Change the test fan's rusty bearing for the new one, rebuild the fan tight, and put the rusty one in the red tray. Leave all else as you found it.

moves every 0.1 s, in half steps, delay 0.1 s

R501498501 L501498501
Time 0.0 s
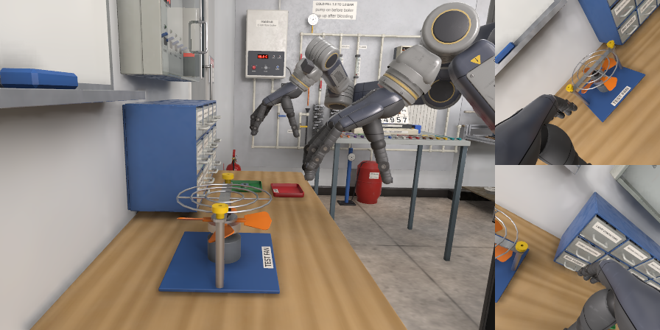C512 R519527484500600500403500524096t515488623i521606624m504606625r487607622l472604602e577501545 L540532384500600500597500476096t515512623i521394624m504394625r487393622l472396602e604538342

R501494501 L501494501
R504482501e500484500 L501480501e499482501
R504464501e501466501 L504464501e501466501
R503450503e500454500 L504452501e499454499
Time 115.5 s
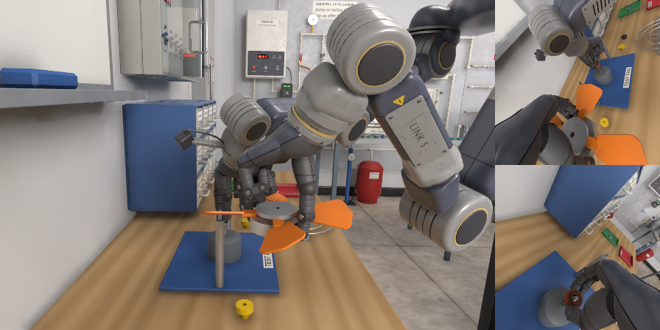C512 R489564422500600500479500598023t518529624i524567626m506566625r490543556l478542551e554516446 L510542358500600500570500429063t515493624i524416625m506415625r490457556l478458551e572541369

hold
R503474503
R504450504500498500500t500528489i498485495m500488495
R506452508500496500500t500527489
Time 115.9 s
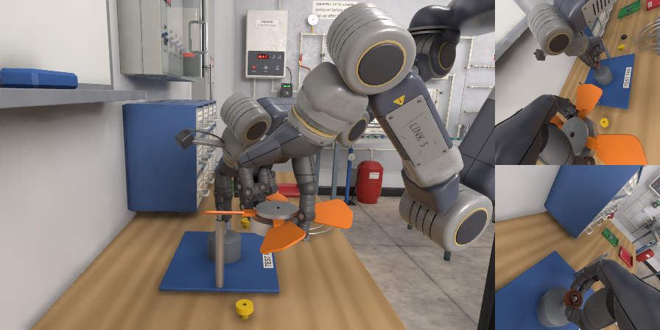C512 R489560422500600500478500598023t517529624i524567626m506566625r490543556l478542551e554515447 L510542358500600500570500429063t515493624i524416625m506415625r490457556l478458551e572541369

R512470514500494500500t500527490i498486496
R515478517500494500500t501519494i498490498m500491497
R514476511499492501500t502518494i498491498e507516510
R513476510499492501500e531526479
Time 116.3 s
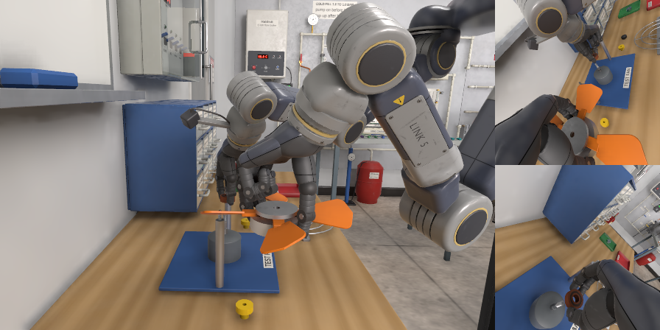C512 R491554424500600500474500597023t514529624i525567626m506567625r490543556l478542551e555519451 L510542358500600500570500429063t515493624i524416625m506415625r490457556l478458551e572541369

R513478515500494500500e544530459
R516482521501496499500e534524469
R529484533501492499500t503521493i497488497m499489496e542536485
R551490559500484500500t502519494i498490497m499490496e566562497
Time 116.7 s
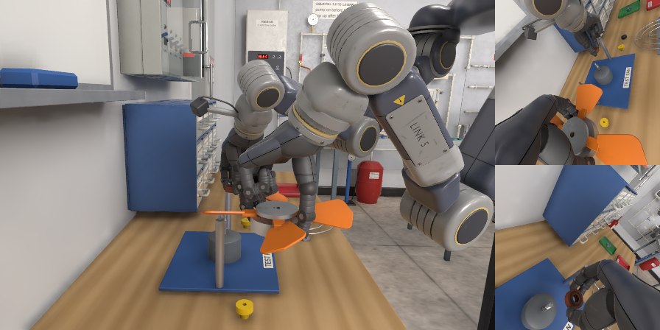C512 R494549427500600499469501595023t515529624i525567626m506567626r490543556l478542551e564526445 L510542358500600500570500429063t515493624i524416625m506415625r490457556l478458551e572541369

R567496583501482501500t502520494i498489497e584574510
R574500597501482501500t502522493i498488496m500489496e588568517
R571504600501480501500t503525491i498487496m500488496e583558526
R564510604503480500500e572552546
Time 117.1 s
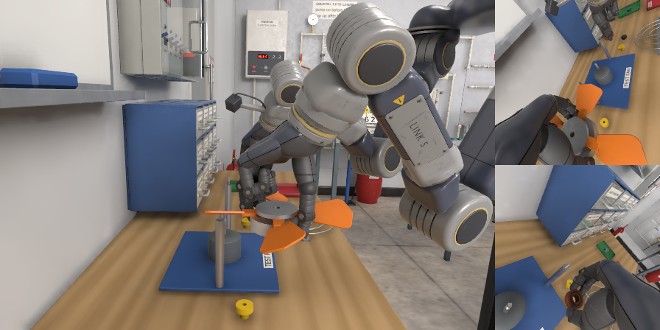C512 R508549446500600499457501590023t515529624i525567625m505567625r490543556l478542551e583541449 L510542358500600500570500429063t515493624i524416625m506415625r490457556l478458551e572541369

R554514609501478499500
R546520612500478500500
R540522612500478500500
R536526614501480499500
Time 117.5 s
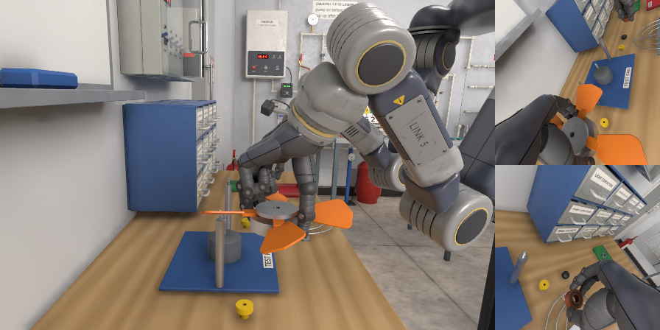C512 R519553469500600500443500582023t515529624i525567625m505567625r490543556l478542551e597549462 L510542359500600500570500429063t515493624i524416625m506415625r490457556l478458551e572541369

R530528614503480500500
R527530614501480501500
R527530614500480500500
R527530614500480500500
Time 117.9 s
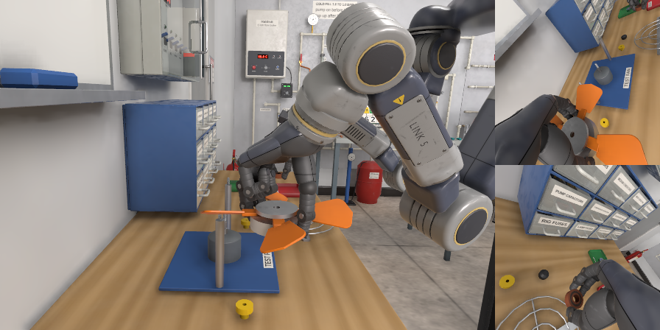C512 R525559494500600500431500572023t515529624i525567625m505567625r490543556l478542551e609552471 L510542359500600500570500429063t515493624i524416625m506415625r490457556l478458551e572541369

R526528615501480501500
R526530615501480501500
R527530614500480500500
R527530614500480500500
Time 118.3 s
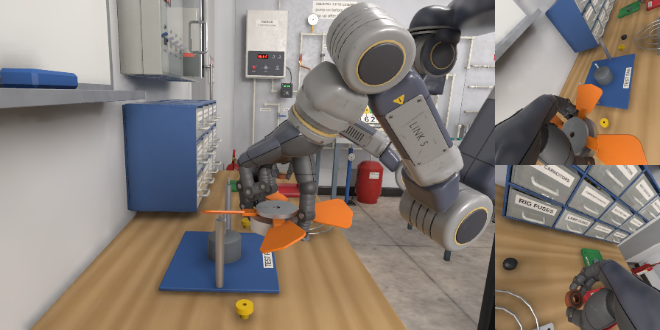C512 R530566519500600500421500561023t515529624i525567625m505567625r490543556l478542551e609552471 L510542359500600500570500429063t515493624i524416625m506415625r490457556l478458551e572541369

R527530614501478501500
R527530611501478501500
R524530600501480501500
R518530574501486501500
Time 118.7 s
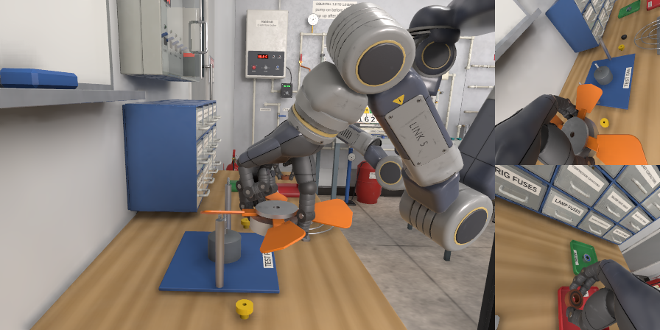C512 R535573544500600499412500548023t515529624i525567625m505567625r490543556l478542551e595550475 L510542359500600500570500429063t515493624i524416625m506415625r490457556l478458551e572541369

R514526546503492500500
R506512520
R503502503
hold
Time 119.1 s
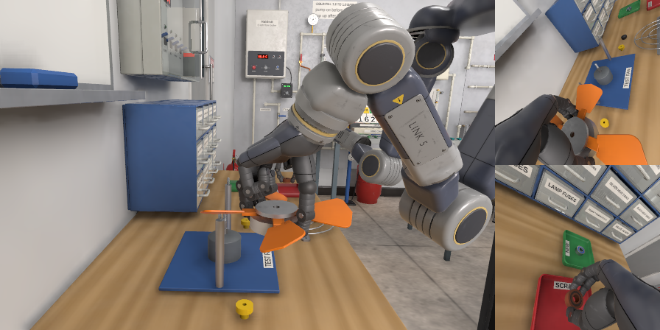C512 R537577553500600500410500543023t515529624i525567625m505567625r490543556l478542551e592549477 L510542359500600500570500429063t515493624i524416625m506415625r490457556l478458551e572541369

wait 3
R501498499
hold
hold
R502522504
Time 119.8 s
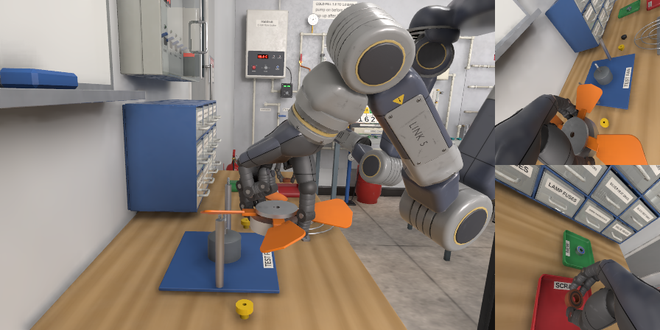C512 R537577552500600500410500543023t515529624i525567625m505567625r490543556l478542551e592549477 L510542359500600500570500429063t515493624i524416625m506415625r490457556l478458551e572541369

R502544513
R503546511
R503532506
R503516500
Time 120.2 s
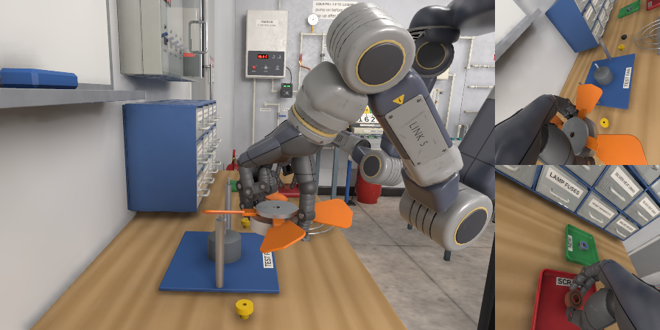C512 R537585554500600500410500543023t515529624i525567625m505567625r490543556l478542551e593550477 L510542359500600500570500429063t515493624i524416625m506415625r490457556l478458551e572541369

R501504499t503519494i497490497m500491496
R501502499500498500500t501507498i499497499m500497499
R501502499497496500500t500499500i500501500m500501500
Rt500498500i501502500m500502500
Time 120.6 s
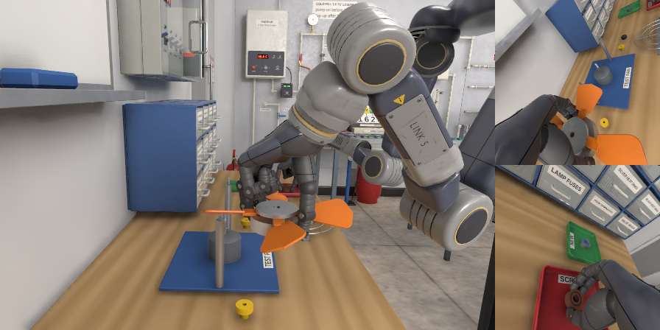C512 R537586554500600500410500543024t515529624i525568625m505567625r490543556l478542551e593550477 L510542359500600500570500429063t515493624i524416625m506415625r490457556l478458551e572541369

Rt500497500i501503500m500503500
Rt500496500i500504500m500504500
Rt500490500i499508500m501509500r500500503l501498502
Rt500489500i499509500m501509500r500499504l501497504
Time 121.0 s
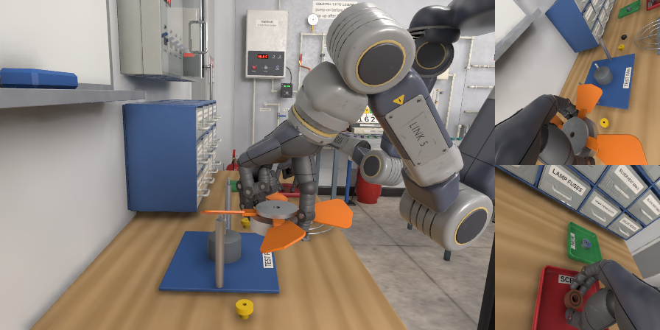C512 R537586554500600499409500542031t515525624i525571625m505570625r490543556l478542551e593550477 L510542359500600500570500429063t515493624i524416625m506415625r490457556l478458551e572541369

Rt500490500i498507500m501508500r500497505l500499504
Ri498504500m501505500r500498506l500499503
Rt501497500
R501496501t501505500i500499500m501500500r500500504l501499504
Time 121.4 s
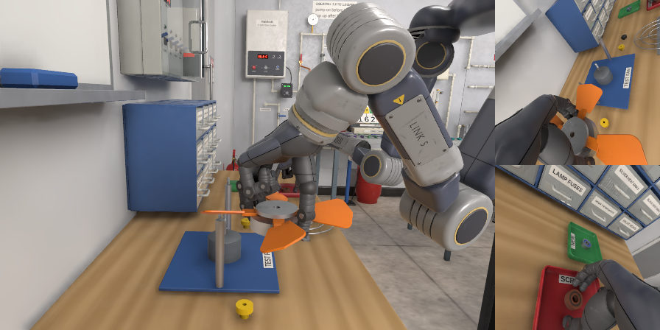C512 R537586554499600499409500542049t515515624i523579625m506579625r490540563l478540555e593550477 L510542359500600500570500429063t515493624i524416625m506415625r490457556l478458551e572541369

R501478501t501516498i500493499m500493499r500501500l500500502
R500454500t502525496i500488499m499488498r500500497l500501499
R497432500t502524494i499488498m499488497
R487424505t499489502i501503501m500503501r500500502l500500502
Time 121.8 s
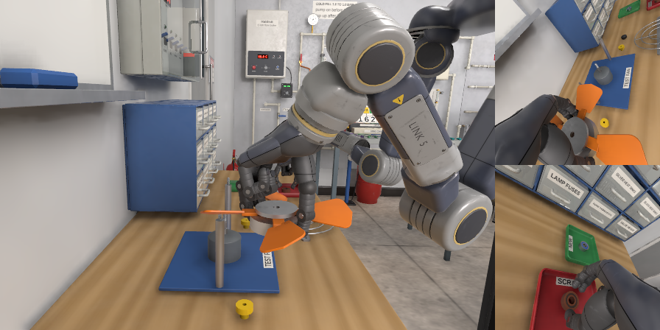C512 R537580554500600499409500542022t516533621i523570624m506570623r490540563l478540557e590549479 L510542359500600500570500429063t515493624i524416625m506415625r490457556l478458551e572541369

R455438515i501508501r500500502l501499503
R421462525500502500500t498480504i501509502m500508503r500500502
R400490533i500504500m500504501r500500502l500500501
R396512534i500502500l500500501e433458530
